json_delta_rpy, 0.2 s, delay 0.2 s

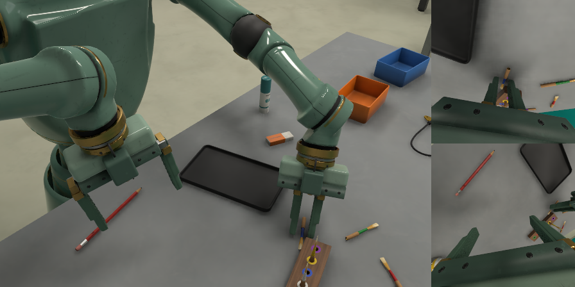R 552 -211 146, 14 18 -97, 31 92 22, 110. L 708 9 15, 21 -41 -89, 89 47 -1, 20. Camera 918 -437 584, -53 57 -63, 73 68 0

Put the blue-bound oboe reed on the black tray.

{"right": {"position": {"x": 0.0, "y": 0.1, "z": 0.0}}, "left": {"position": {"x": 0.0, "y": 0.1, "z": 0.0}, "grip": 0.00}}
